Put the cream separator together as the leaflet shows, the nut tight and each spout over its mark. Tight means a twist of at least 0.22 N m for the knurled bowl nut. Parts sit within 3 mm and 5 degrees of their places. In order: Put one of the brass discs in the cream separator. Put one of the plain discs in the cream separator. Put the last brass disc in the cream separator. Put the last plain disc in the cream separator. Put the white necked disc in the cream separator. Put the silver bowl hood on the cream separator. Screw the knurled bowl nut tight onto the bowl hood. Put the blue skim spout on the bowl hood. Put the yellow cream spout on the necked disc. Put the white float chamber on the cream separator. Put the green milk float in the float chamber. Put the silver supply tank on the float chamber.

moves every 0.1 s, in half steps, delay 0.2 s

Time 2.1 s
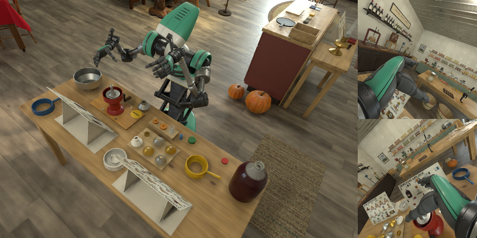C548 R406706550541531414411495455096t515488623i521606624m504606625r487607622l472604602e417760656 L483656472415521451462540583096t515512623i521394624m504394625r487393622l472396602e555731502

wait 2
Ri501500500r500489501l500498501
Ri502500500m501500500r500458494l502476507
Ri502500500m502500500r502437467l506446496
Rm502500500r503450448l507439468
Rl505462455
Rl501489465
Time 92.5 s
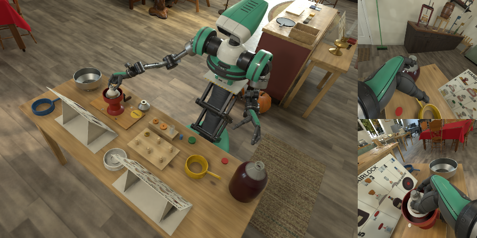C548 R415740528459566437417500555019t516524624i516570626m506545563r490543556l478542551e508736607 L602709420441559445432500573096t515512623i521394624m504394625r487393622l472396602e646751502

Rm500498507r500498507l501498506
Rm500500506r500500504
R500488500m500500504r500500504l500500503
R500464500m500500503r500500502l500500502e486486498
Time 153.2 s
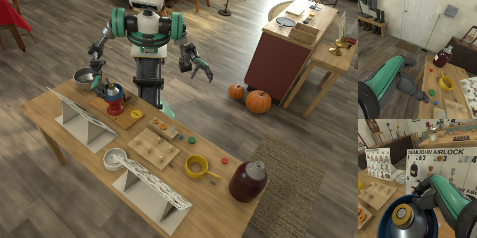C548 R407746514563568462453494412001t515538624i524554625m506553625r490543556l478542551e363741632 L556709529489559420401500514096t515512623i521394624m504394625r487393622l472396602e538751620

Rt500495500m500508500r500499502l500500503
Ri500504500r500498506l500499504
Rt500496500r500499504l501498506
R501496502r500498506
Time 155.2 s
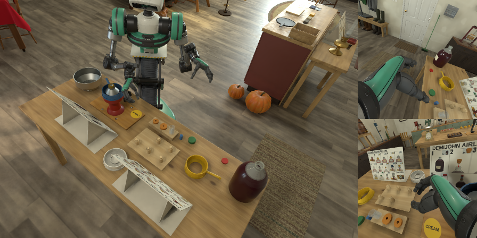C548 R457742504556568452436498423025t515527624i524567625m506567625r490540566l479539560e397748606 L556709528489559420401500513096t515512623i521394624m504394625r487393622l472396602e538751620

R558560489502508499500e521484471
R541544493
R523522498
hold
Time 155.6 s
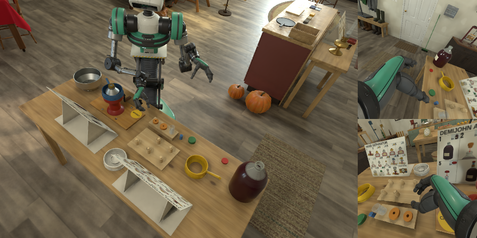C548 R473756501554567449432499427025t515527624i524567625m506567625r490540566l479539560e402745600 L556709528489559420401500513096t515512623i521394624m504394625r487393622l472396602e538751620

hold
hold
hold
hold
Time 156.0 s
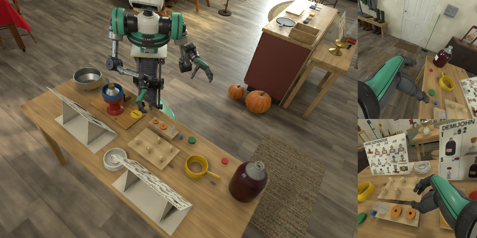C548 R476759501554567449431500427025t515527624i524567625m506567625r490540566l479539560e404745599 L556709529489559420401500514096t515512623i521394624m504394625r487393622l472396602e538751620

B501501500
B504506498
B508512495
B512519492
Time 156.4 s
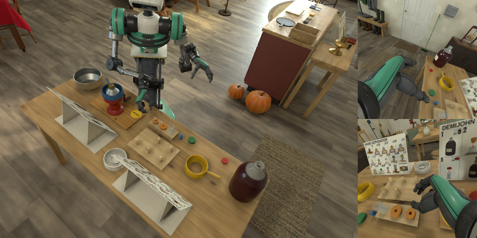C548 R476759501554567449431500427025t515527624i524567625m506567625r490540566l479539560e404745599 L556709528489559420401500514096t515512623i521394624m504394625r487393622l472396602e538751620

B516526490
B520532488
B524538486
B527543483
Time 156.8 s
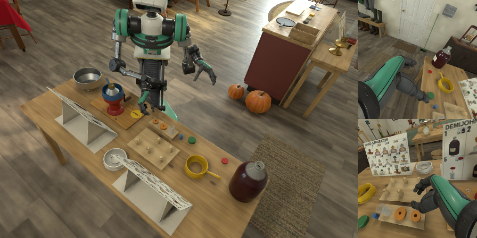C548 R481759496553567448430500429025t515527624i524567625m506567625r490540566l479539560e411745596 L562709521487559420401500516096t515512623i521394624m504394625r487393622l472396602e545751614

B530548481
B533552480
B536556478
B539559477
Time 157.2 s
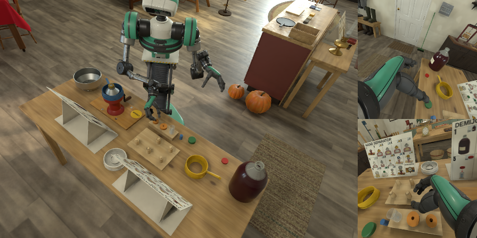C548 R492759484550567445426500432025t515527624i524567625m506567625r490540566l479539560e425745588 L574709506483559421402500521096t515512623i521394624m504394625r487393622l472396602e560751600

B540562476
B541563476
B541564475
B542564475
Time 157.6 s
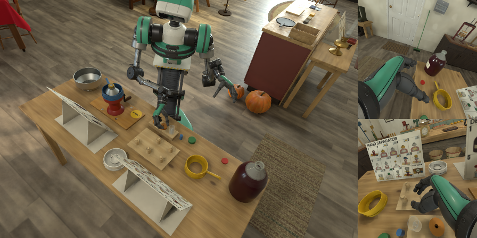C548 R505759467546567442422500437025t515527624i524567625m506567625r490540566l479539560e446745576 L589709483478559422404500527096t515512623i521394624m504394625r487393622l472396602e581751579

R499500498 B541564475
B541562476
B539561476
B538558477
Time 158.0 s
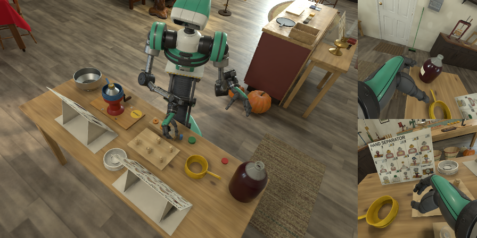C548 R519759448542567439418500443025t515527624i524567625m506567625r490540566l479539560e467745561 L604709458473559424406500534096t515512623i521394624m504394625r487393622l472396602e602751555

B535555479
B533551481
B529546482
B526541484
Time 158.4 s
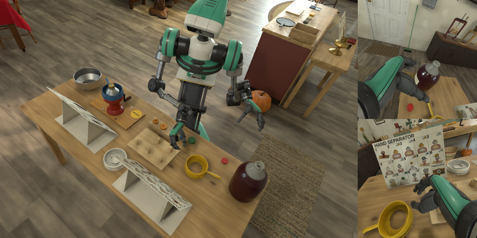C548 R530759430538567437414500448025t515527624i524567625m506567625r490540566l479539560e485745546 L615709435468559426408500540096t515512623i521394624m504394625r487393622l472396602e620751531

B522535486
B519530488
B515523491
B510517494
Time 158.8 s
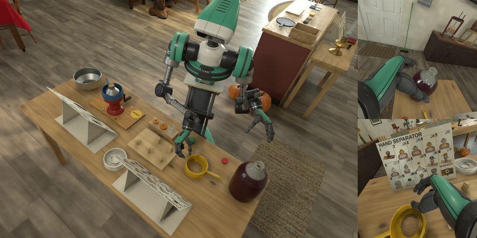C548 R537759418535568435412500452025t515527624i524567625m506567625r490540566l479539560e498745535 L622709419464559427410500544096t515512623i521394624m504394625r487393622l472396602e632751514

B506509497
hold
hold
hold
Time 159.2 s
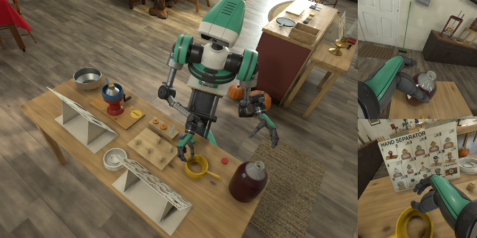C548 R539759413534568435411500454025t515527624i524567625m506567625r490540566l479539560e503745530 L625709413463559428411500545096t515512623i521394624m504394625r487393622l472396602e637751506

hold
hold
hold
hold
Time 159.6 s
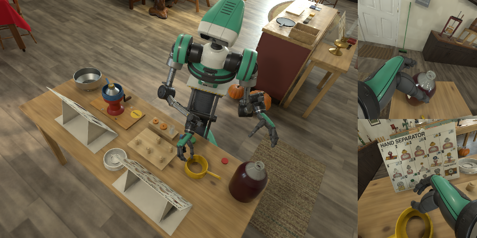C548 R539759413534567434411500454025t515527624i524567625m506567625r490540566l479539560e503745530 L624709413463559428411500545096t515512623i521394624m504394625r487393622l472396602e637751506

hold
R495522503
R491544504500502500500
R486554505500504500500
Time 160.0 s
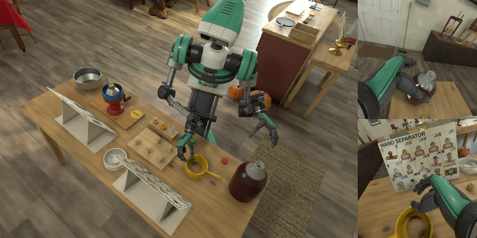C548 R539759413534567434411500454025t515527624i524567625m506567625r490540566l479539560e503745530 L624709413463559428411500545096t515512623i521394624m504394625r487393622l472396602e637751506

R488544504499504498500
R492528503
R497510502
hold
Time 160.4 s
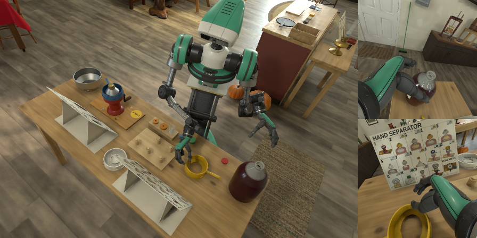C548 R536769414533567434410500456025t515527624i524567625m506567625r490540566l479539560e504747533 L624709413463559428411500545096t515512623i521394624m504394625r487393622l472396602e637751506

hold
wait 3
R508520494
R515540487501500502500
R519552485e520498486
